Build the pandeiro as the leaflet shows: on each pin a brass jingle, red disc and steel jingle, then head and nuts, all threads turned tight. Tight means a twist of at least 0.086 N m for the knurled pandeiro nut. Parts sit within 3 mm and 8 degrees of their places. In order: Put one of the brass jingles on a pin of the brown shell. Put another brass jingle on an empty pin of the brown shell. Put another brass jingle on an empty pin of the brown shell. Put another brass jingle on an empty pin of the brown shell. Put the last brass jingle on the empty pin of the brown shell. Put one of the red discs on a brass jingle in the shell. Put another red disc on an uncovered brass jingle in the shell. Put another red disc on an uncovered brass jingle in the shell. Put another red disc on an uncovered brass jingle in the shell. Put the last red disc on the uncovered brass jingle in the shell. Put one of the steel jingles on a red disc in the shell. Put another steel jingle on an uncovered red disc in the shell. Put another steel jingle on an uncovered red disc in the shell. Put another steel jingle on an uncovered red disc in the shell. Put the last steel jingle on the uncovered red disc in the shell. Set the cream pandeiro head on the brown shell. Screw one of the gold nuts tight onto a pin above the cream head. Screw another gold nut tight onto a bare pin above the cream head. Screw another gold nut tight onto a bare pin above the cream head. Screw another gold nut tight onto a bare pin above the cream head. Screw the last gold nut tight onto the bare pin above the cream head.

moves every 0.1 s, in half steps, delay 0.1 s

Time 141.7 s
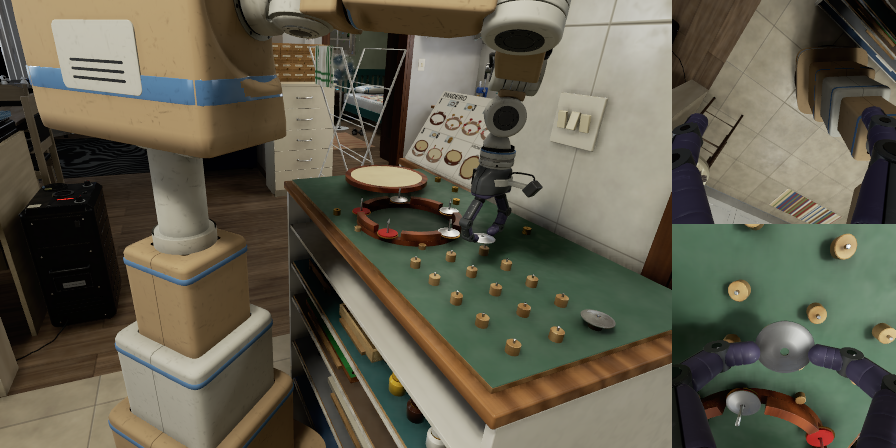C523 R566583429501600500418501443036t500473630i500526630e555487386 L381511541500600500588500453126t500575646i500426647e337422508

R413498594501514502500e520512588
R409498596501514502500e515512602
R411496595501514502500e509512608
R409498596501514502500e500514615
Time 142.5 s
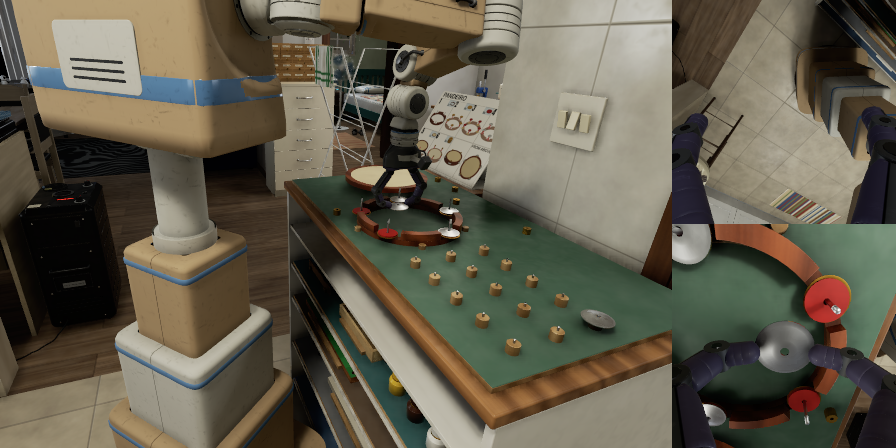C523 R531583469500600500409500459036t500473630i500526630e554490431 L381511542500600500588500453126t500575646i500426647e337422508

R424496583500512500500e452502606
R441498561502508499500e460502576
R463498536502506499500e475500543
R482498516e489502518
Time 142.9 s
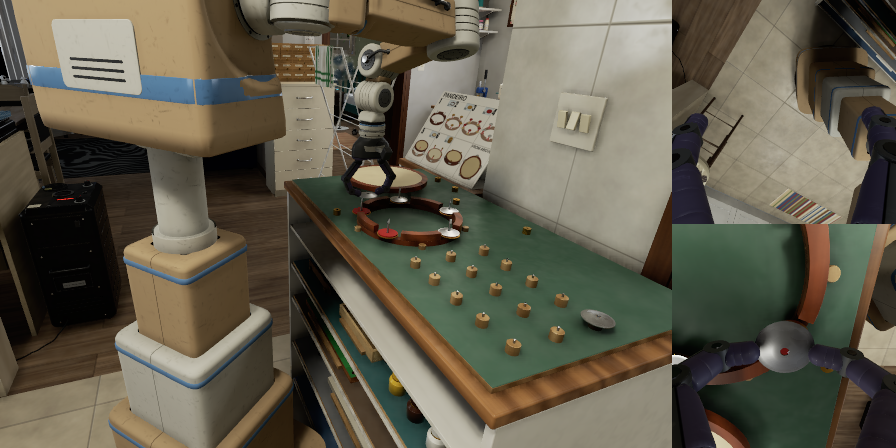C523 R518583483500600500406500466036t500473630i500526630e548490446 L381511542500600500588500453126t500575646i500426647e336422507

hold
hold
hold
hold
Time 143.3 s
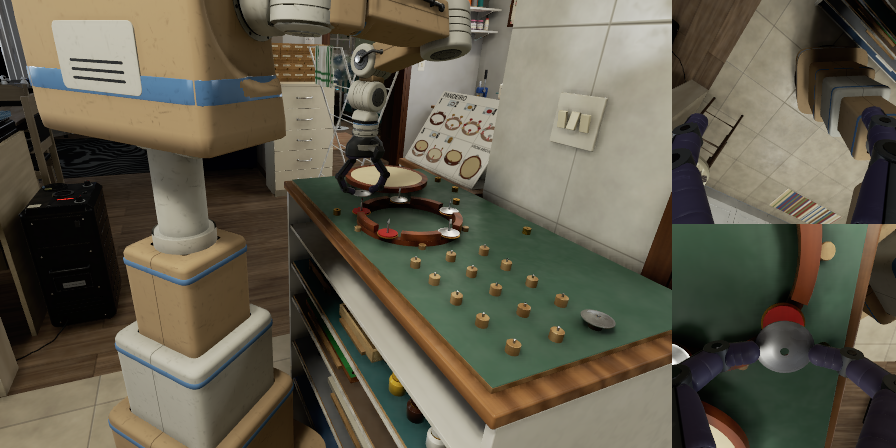C523 R516583486500600500406500467036t500473630i500526630e546490448 L381511542500600500588500453126t500575646i500426647e336423507

hold
R501498496
hold
hold
hold
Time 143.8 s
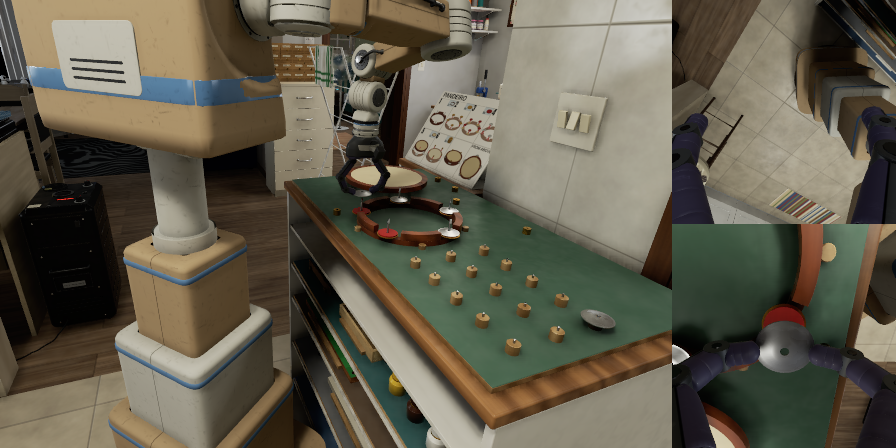C523 R516583485500600500406500467036t500473630i500526630e546491448 L381511542500600500588500453126t500575646i500426647e336423507

R499508498
R500518500
R500522500
R500518500
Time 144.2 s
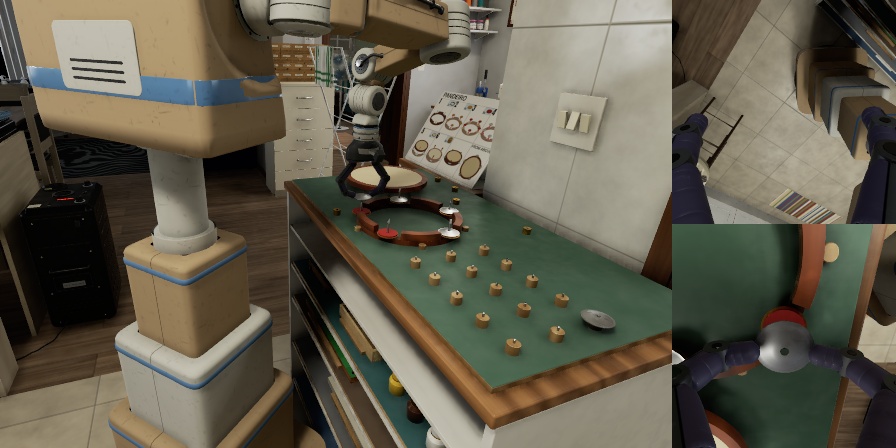C523 R516586486500600500406500467036t500473630i500526630e546493449 L381511542500600500588500453126t500575646i500426647e336423507

R499524498
R499530496
R499530498
R499524498
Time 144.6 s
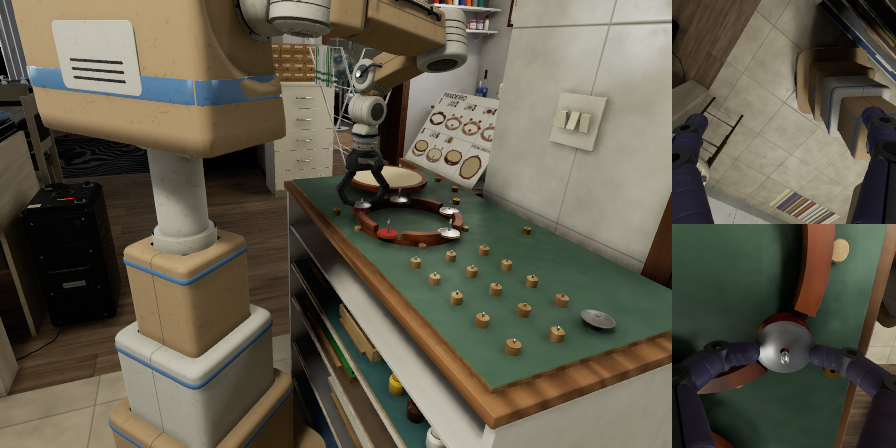C523 R516592485500600500406500467036t500473630i500527630e545496449 L381511542500600500588500453126t500575646i500426647e336423507

R499514498
hold
hold
hold
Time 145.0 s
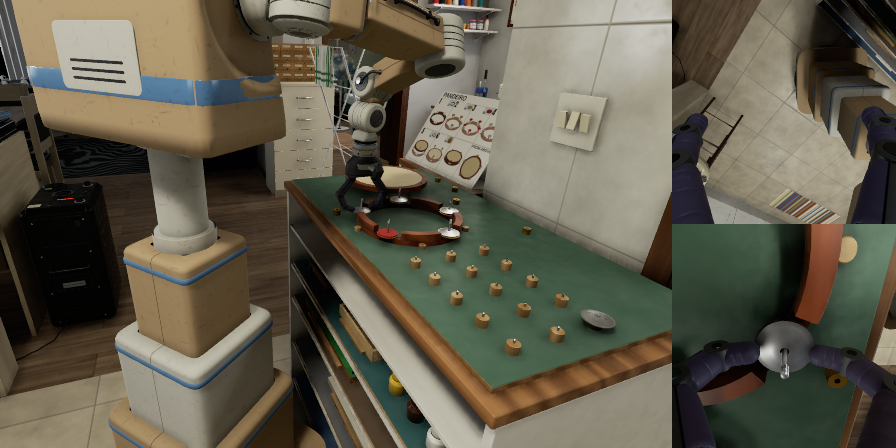C523 R516594485500600500406500467036t500473630i500527630e544498449 L381511542500600500588500453126t500575646i500426647e336423507

Rt500502499i500497499
Rt500501500i500499500
R499498498t500498500i500502500
Rt500496500i500504500
Rt500496500
Rt500497500
hold
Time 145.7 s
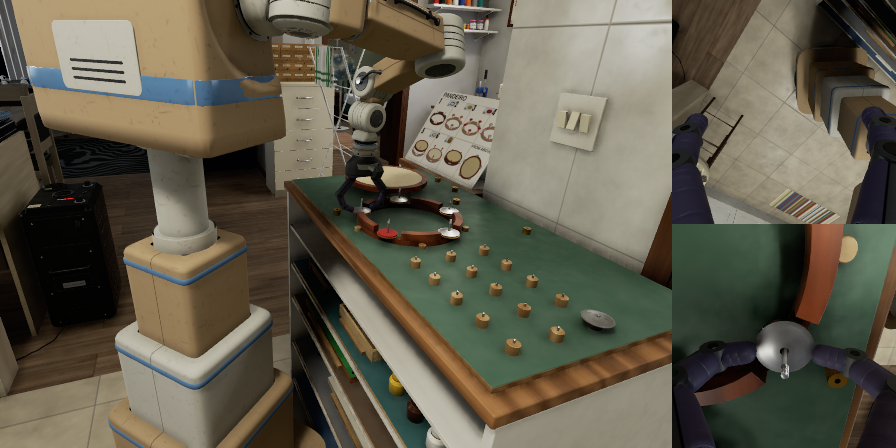C523 R516594486500600500406500467043t500470630i500530630e544498449 L381511542500600500588500453126t500575646i500426647e336423507

hold
R499492498
R499476498
R502460493
R511444482
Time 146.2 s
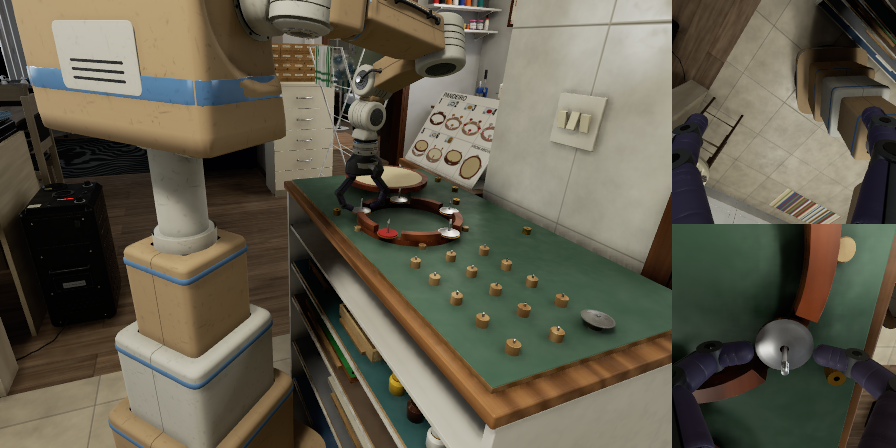C523 R516592485500600500406500467045t500469630i500530630e545495448 L381511542500600500588500453126t500575646i500426647e336423507

R530444462500504500500
R554462434500506500500
R571486410499508502500
R583496394499510502500
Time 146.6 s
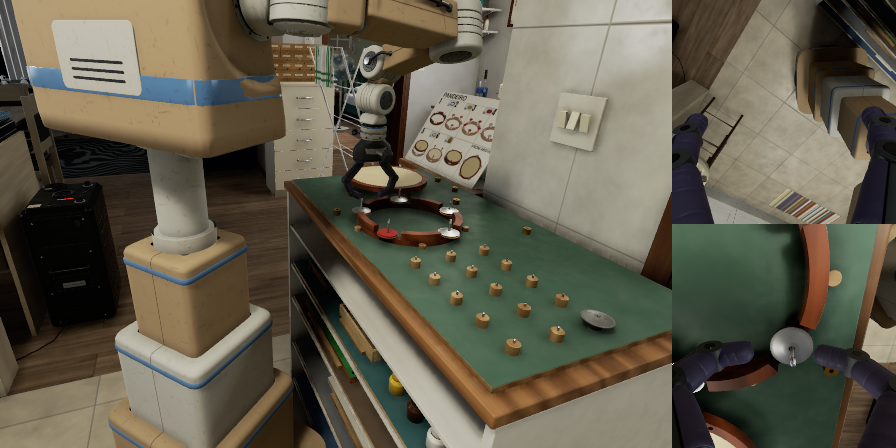C523 R522583479501600501405501469045t500469630i500530630e551491440 L380511542500600500588500453126t500575646i500426647e336423507

R585500392500510500500e533488373
R583500394499510498500e521486375
R585500393500510500500e509484374
R585500392498510501500
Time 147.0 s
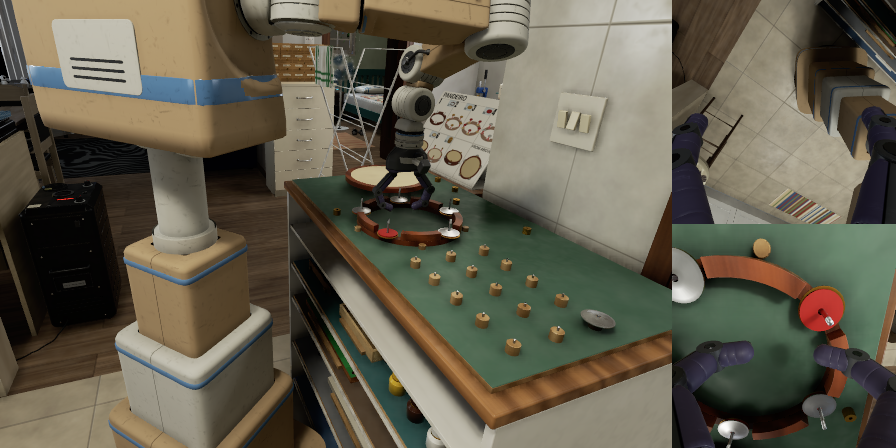C523 R539583457500600501403500475045t500469630i500530630e558488414 L381511541500600500588500453126t500575646i500426647e336422507

R585498393500510500500
R583498394499510498500
R585498393499510498500
R584498396499510498500
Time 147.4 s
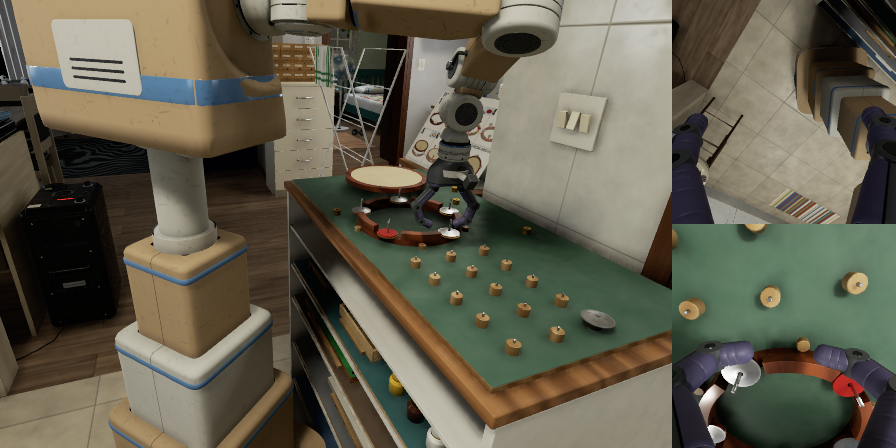C523 R559583433499600501401500483045t500469630i500530630e554486384 L381511541500600500588500453126t500575646i500426647e336422508

R583498394499510498500
R581498395499510498500
R585498393499510498500
R585498393498510499500
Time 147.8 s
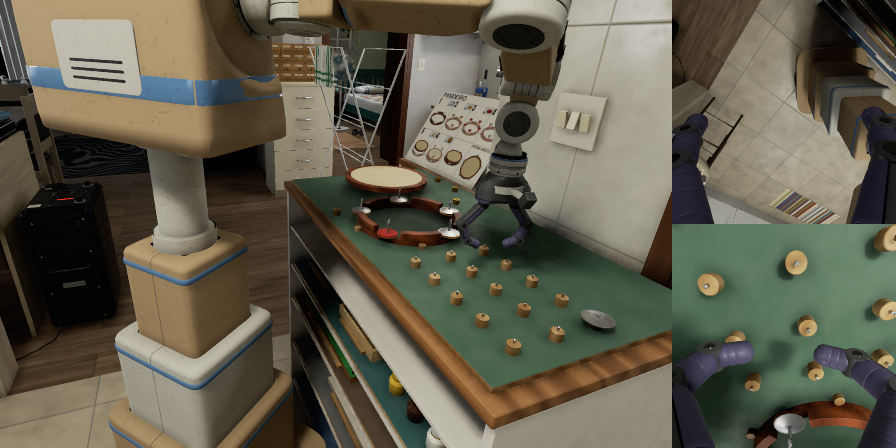C523 R574584414499600501401499490045t500469630i500530630e550485375 L381511541500600500588500453126t500575646i500426647e337422508

R583498394498510499500
R581498395499510498500
R579504400499510498500
R570512413499510498500
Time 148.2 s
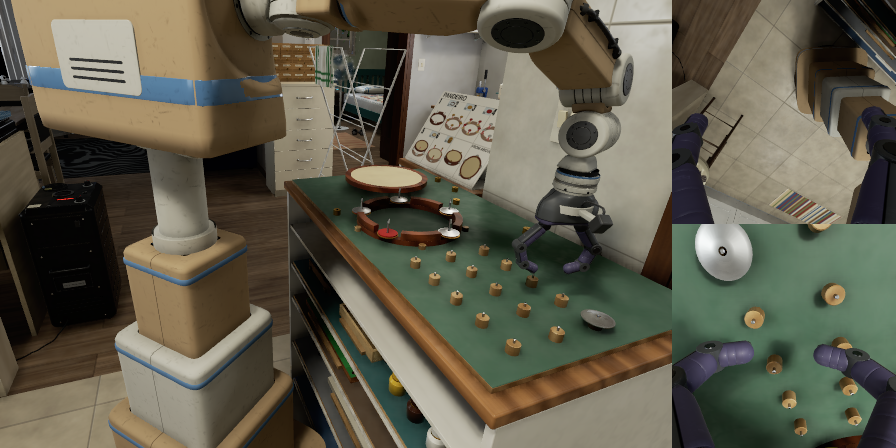C523 R592584392499600501400499497045t500469630i500530630e550485374 L381511542500600500588500453126t500575646i500426647e337423508

R554520434
R532528461
R512528484
hold
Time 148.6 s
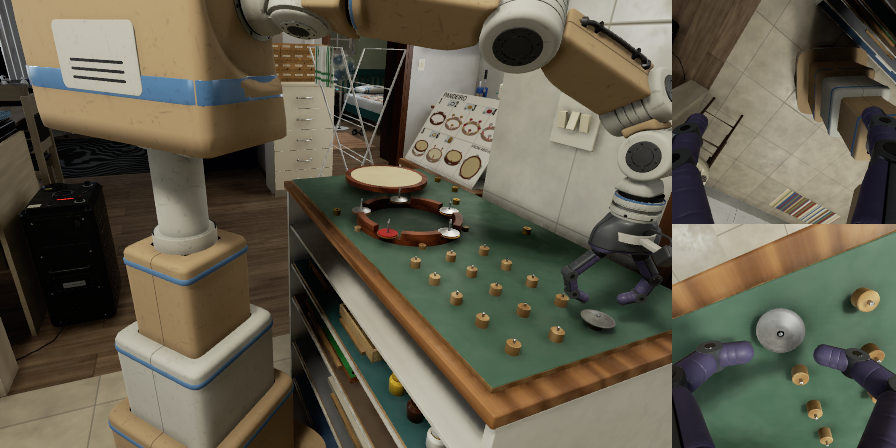C523 R604589377499600501400499501045t500469630i500530630e554492385 L381511542500600500588500453126t500575646i500426647e337423508

R498502499499502498500
hold
hold
R497506503499500498500
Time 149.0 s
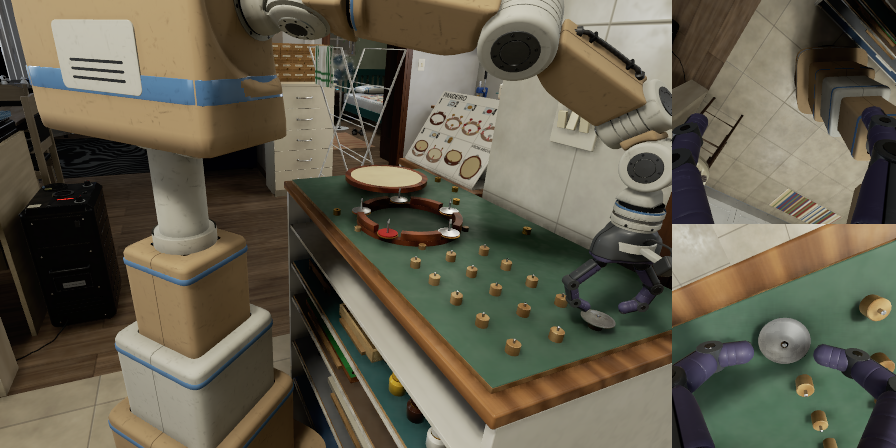C523 R604591377499600500400499502045t500469630i500530630e554492385 L381511541500600500588500453126t500575646i500426647e336423508

R495516506
R495520506
R497518503
R496510499
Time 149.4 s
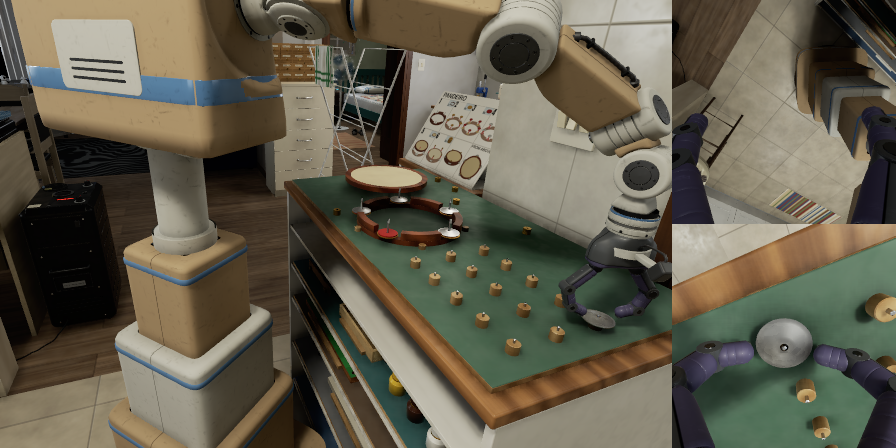C523 R604594378500600500400500502045t500469630i500530630e554494386 L381511541500600500588500453126t500575646i500426647e337423508

hold
hold
R498496501
hold
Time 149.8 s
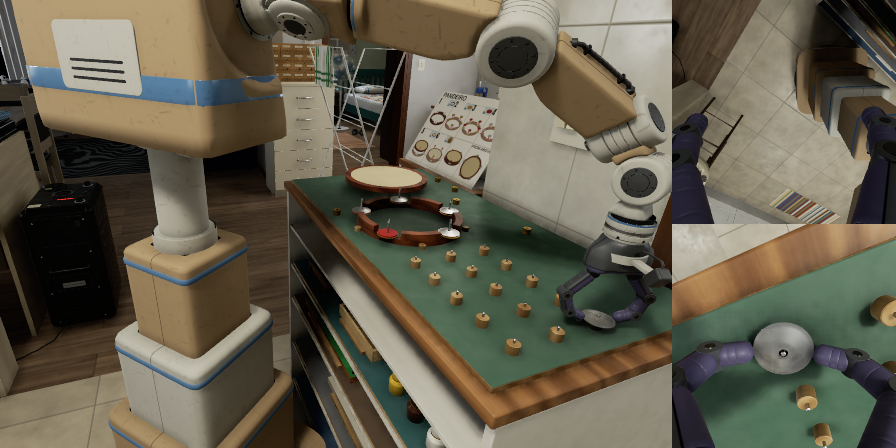C523 R604596378500600500400500502045t500469630i500530630e554495386 L381511541500600500588500453126t500575646i500426647e337423508

hold
hold
hold
R496496499
R494494500
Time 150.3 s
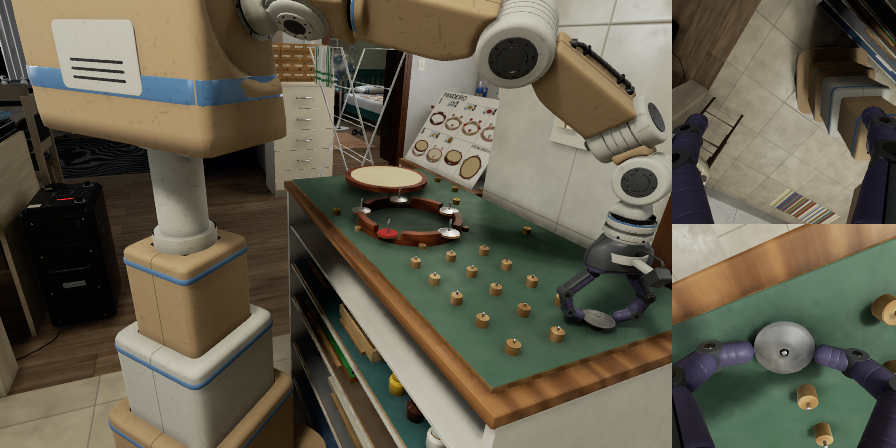C523 R604596378500600500400500502045t500469630i500530630e554495387 L381511541500600500588500453126t500575646i500426647e337423508

hold
R496496501
hold
hold
R499496496
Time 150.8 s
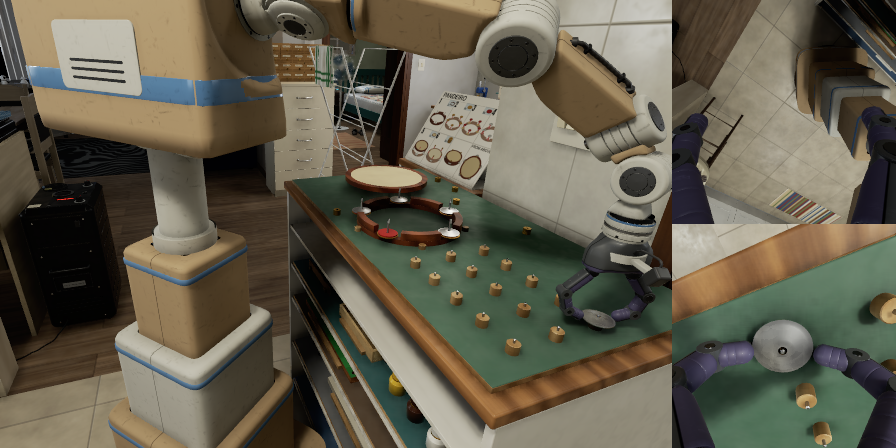C523 R604596378500600500400500502045t500469630i500530630e554495386 L381511541500600500588500453126t500575646i500426647e337423508

R499496496498498501500
hold
hold
R498496499
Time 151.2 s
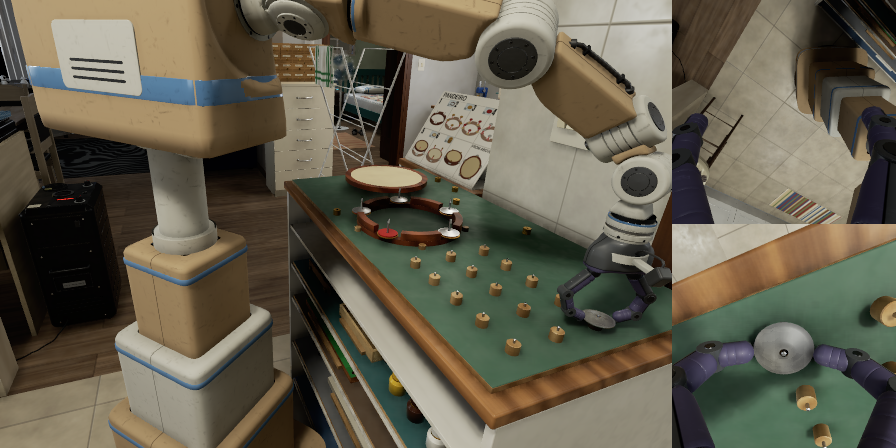C523 R604596378500600499400500501045t500469630i500530630e554495387 L381511542500600500588500453126t500575646i500426647e337423508

hold
Rt500503500i500495500
R498496499502500499500
Rt500505500i500495500
Rt500504499i500497499
Rt500504498i500496498
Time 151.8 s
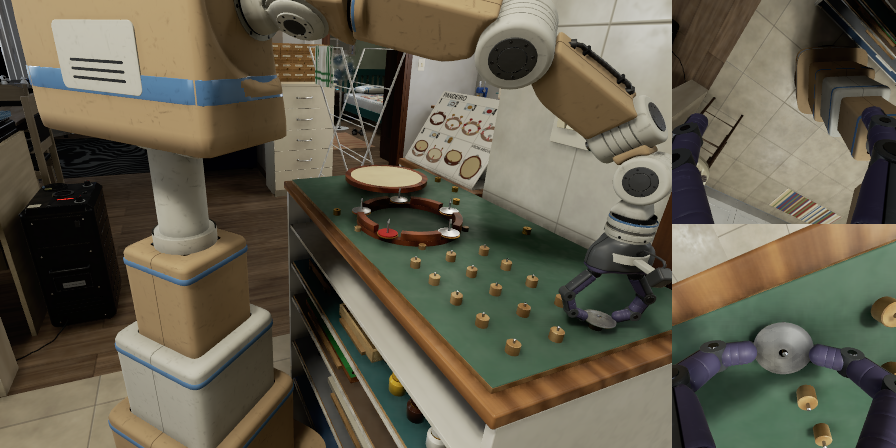C523 R604595378500600500400500501038t500472630i500527630e554495387 L381511542500600500588500453126t500575646i500426647e337423508

R496498499t500504499i500495499
R496496499
R496484499
R496468501
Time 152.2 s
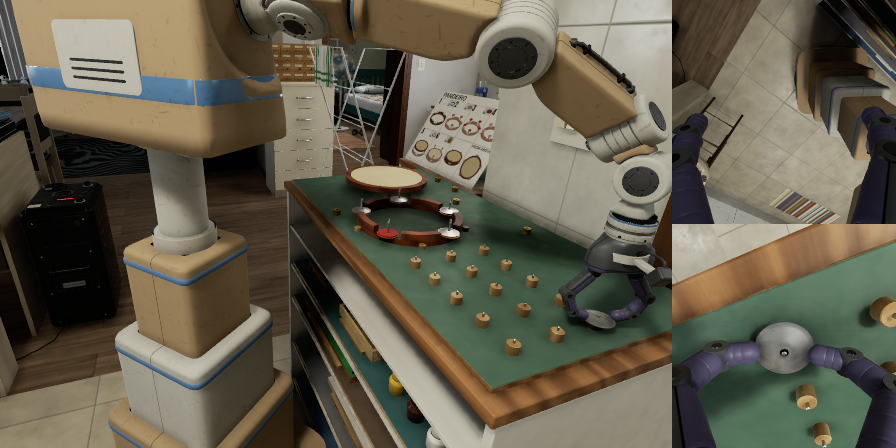C523 R604595378500600500400500501036t500473630i500526630e554495387 L381511542500600500588500453126t500575646i500426647e337423508

R492446507
R479434514
R454446536500496500500
R432468560500492500500
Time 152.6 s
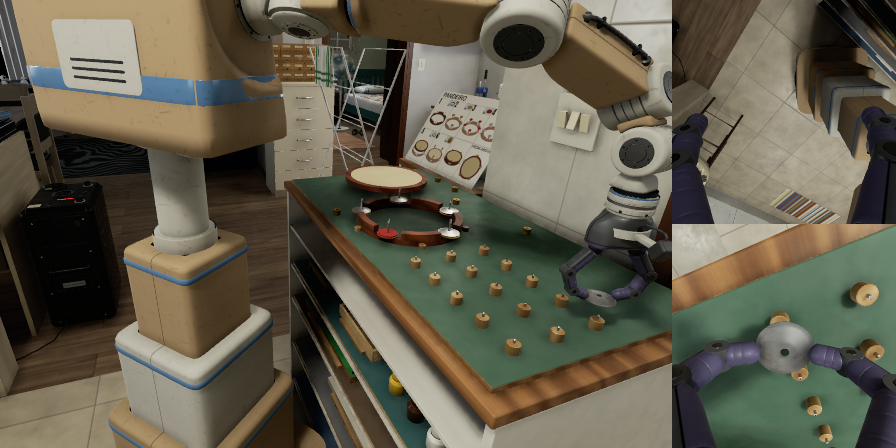C523 R600584382501600500400501500036t500474630i500526631e552486378 L381511542500600500588500453126t500575646i500426647e337423508

R419486578500488500500
R413494586501488502500
R408498590501488502500
R406498590501488502500
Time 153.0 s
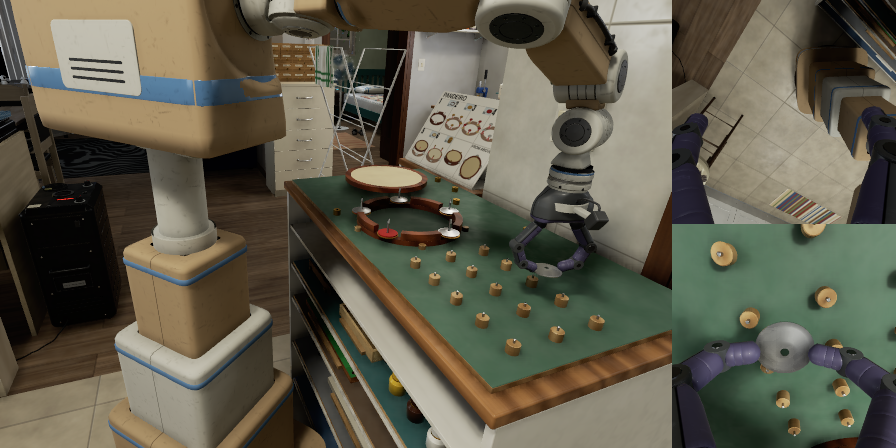C523 R586583396501600500400501493036t500474630i500526631e548484371 L381511541500600500588500453126t500575646i500426647e337423508

R405498588501488502500
R406498590503486503500
R406498590502486501500
R407498588501488502500
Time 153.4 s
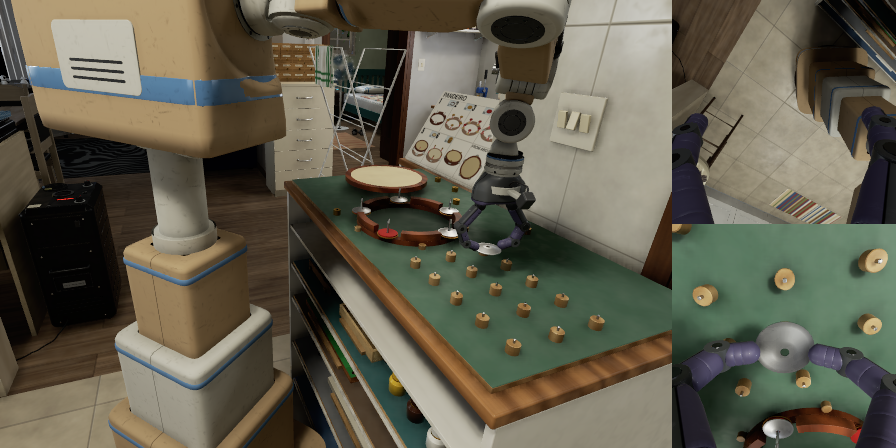C523 R567583415501600500401501484036t500474630i500527631e549484372 L381511542500600500588500453126t500575646i500426647e337422508

R407498588501488502500
R407498588501488502500
R407498588501488502500e530516595
R407496588501488502500e525512614
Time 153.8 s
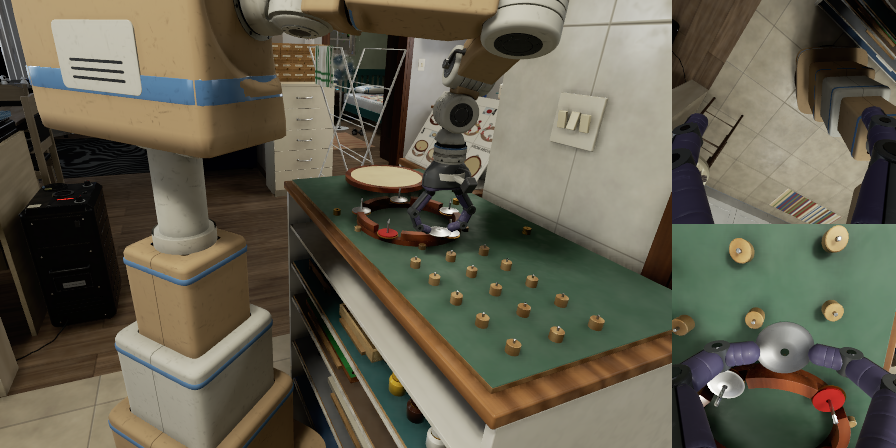C523 R549583433501600500403501476036t500474630i500527631e554487384 L381511542500600500588500453126t500575646i500426647e337422508

R412496584501488502500
R422498573501490502500
R441498553501492502500
R460496533
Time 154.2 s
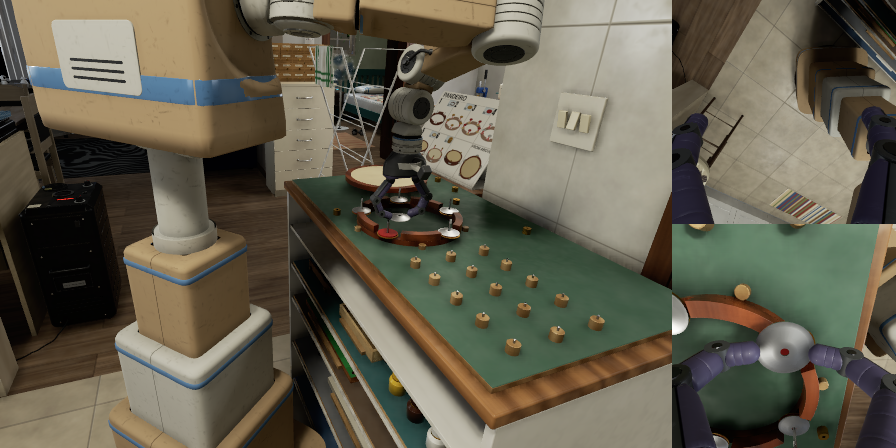C523 R531583451500600500405500468036t500474630i500527631e558490411 L381511542500600500588500453126t500575646i500426647e337422508

R479496514500498500500
R493498504
hold
hold
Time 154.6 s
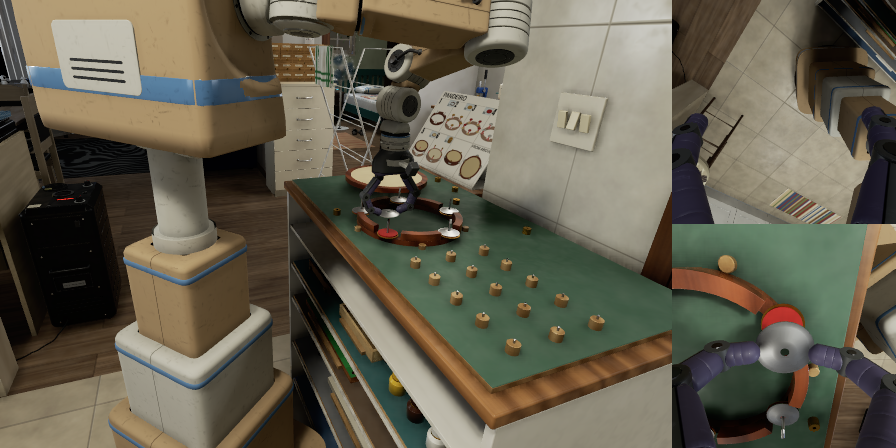C523 R529583453500600500406500467036t500474630i500527631e558491415 L381511542500600500588500453126t500575646i500426647e336422507

hold
hold
R499498498
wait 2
R499506498
R501516498
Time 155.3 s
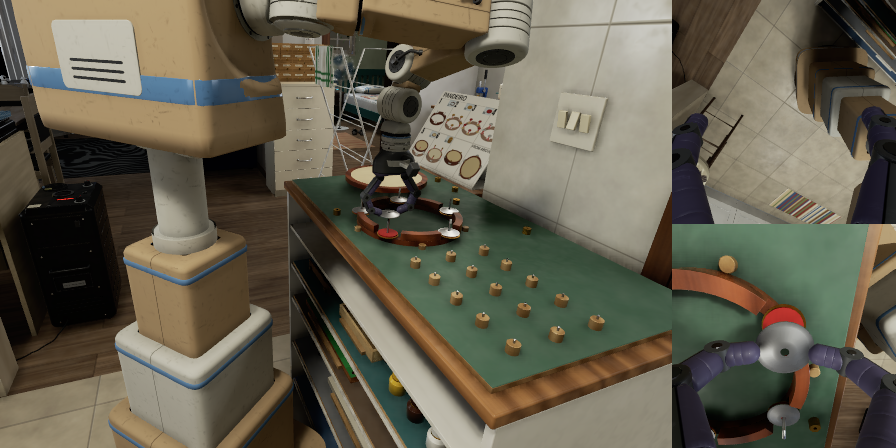C523 R529583453500600500406500467036t500474630i500527631e558491415 L381511542500600500588500453126t500575646i500426647e337423508

R499520498
R499518498
R499522498
R498528501
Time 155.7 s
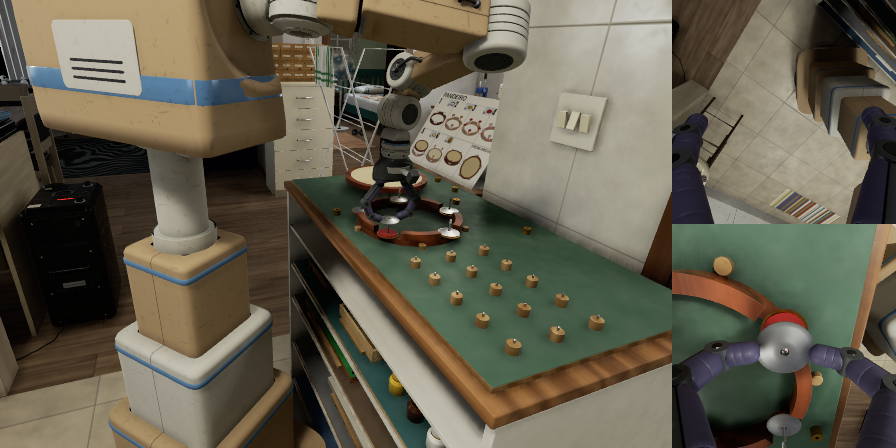C523 R529588453500600500406500467036t500474630i500527631e557494415 L381511542500600500588500453126t500575646i500426647e337423508

R498530499
R499528498i500495498
R499514498
hold
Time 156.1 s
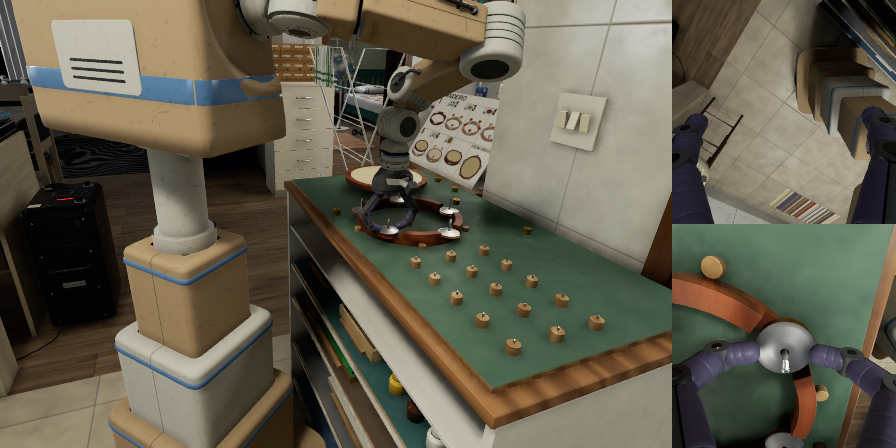C523 R529593453500600500406500467036t500474630i500527631e557496416 L381511542500600500588500453126t500575646i500426647e337423508

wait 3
Rt500502499i500496499
Rt500501500i500499500
Rt500499500i500501500
Rt500496500i500503500
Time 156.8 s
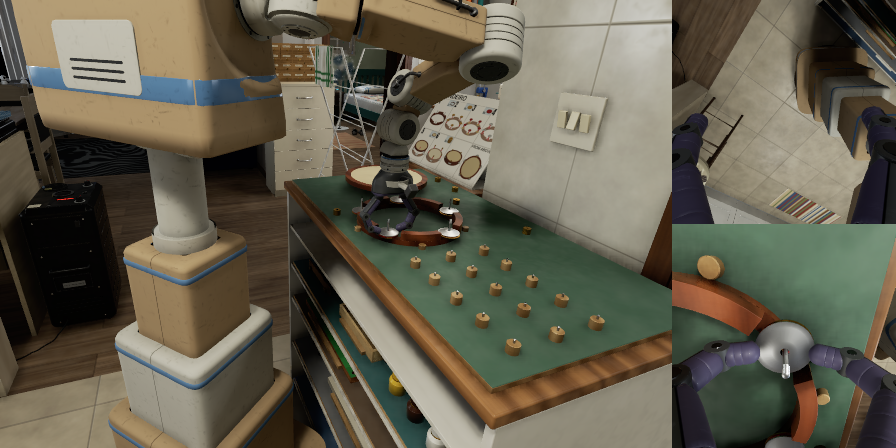C523 R529594453500600500406500467037t500473630i500527631e557497416 L381511542500600500588500453126t500575646i500426647e337423508

Rt500495500i500504500
hold
hold
hold
R499496498
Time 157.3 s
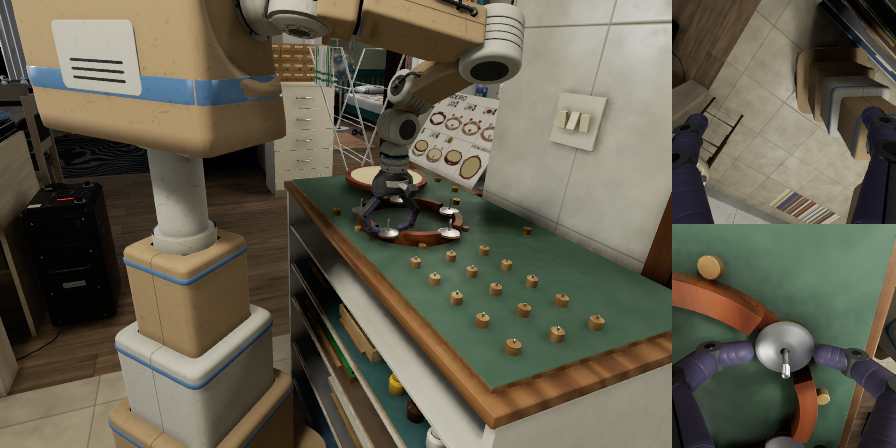C523 R529594453500600500406500467045t500469630i500531631e557497416 L381511542500600500588500453126t500575646i500426647e337423508

R499484498
R498466499
R498440501500502500500
R498422507500508500500
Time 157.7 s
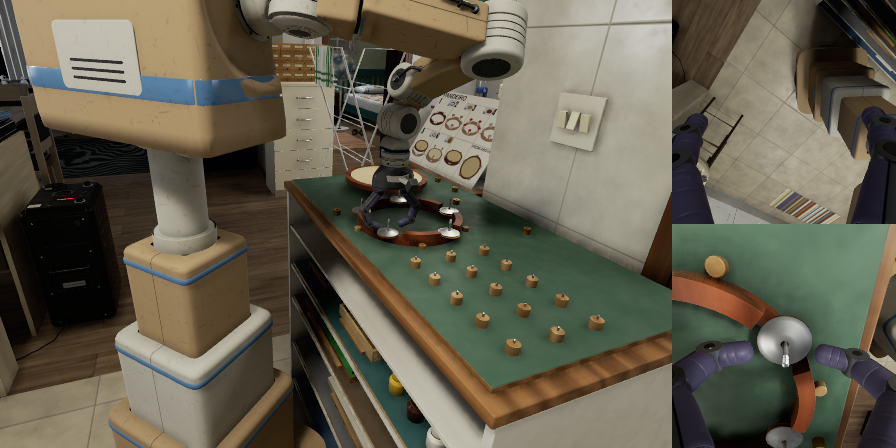C523 R529590453500600500406500467046t500468630i500531631e557495415 L381511542500600500588500453126t500575646i500426647e337423508

R495430526500530500500e502450529
R491450548500554500500e496450557
R490474572498580501500e488466579
R488488585498596501500
